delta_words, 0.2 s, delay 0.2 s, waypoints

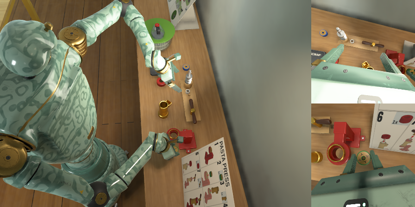R 83 1097 412, 45 87 18, 36 1 -93, 41. L 104 972 726, 57 82 5, 7 1 -100, 110. Camera 1198, -1 85 52, 100 1 0

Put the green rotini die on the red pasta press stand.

R left 9 up 54 away 44 ccw 4 close 10 L right 0 tipnear 1 cw 1
